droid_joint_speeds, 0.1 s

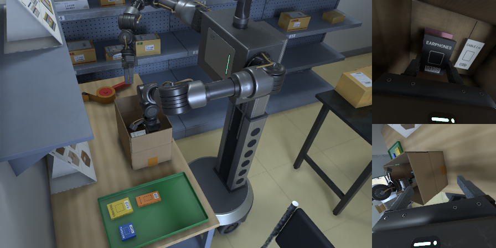R joints 105 65 -118 124 -39 5 -26, 464 -265 241, 21 55 -81, -4 -82 -57, 110. L joints 90 -2 -118 92 -62 -1 1, 463 18 89, 0 0 -100, -4 -100 0, 59. Torso joints 818. Base. Camera 807 938 1123, -36 -63 -68, -89 45 6

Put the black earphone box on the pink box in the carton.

[0.00, 0.00, 0.00, 0.00, 0.00, 0.00, 0.00, 0.00, -0.26, -0.05, -0.14, -0.29, 0.14, -0.11, -0.20, 0.53, 0.000, 0.000, 0.000, 0.00]
